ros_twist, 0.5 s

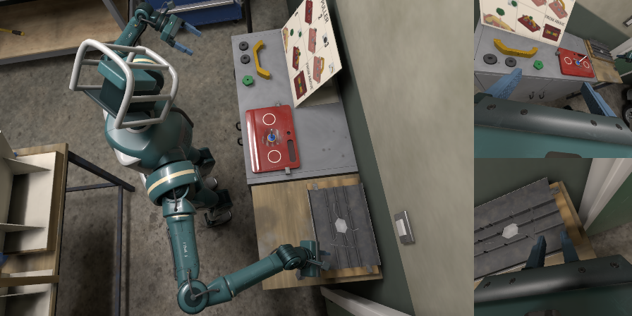R 398 -602 93, 60 -29 -75, -44 -90 -1, 28. L 293 331 250, 62 -59 -52, -53 -80 28, 110. Base. Camera 224 -544 1269, 3 33 -94, 91 -39 -11

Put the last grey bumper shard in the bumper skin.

right_twist: {linear: {x: -0.086, y: -0.015, z: 0.002}, angular: {x: -0.02, y: -0.02, z: 0.80}}
right_gripper: {position: 0.028}
left_twist: {linear: {x: 0.000, y: 0.000, z: 0.000}, angular: {x: 0.00, y: 0.00, z: 0.00}}
left_gripper: {position: 0.110}
cmd_vel: {linear: {x: 0.000, y: 0.000}, angular: {z: 0.000}}
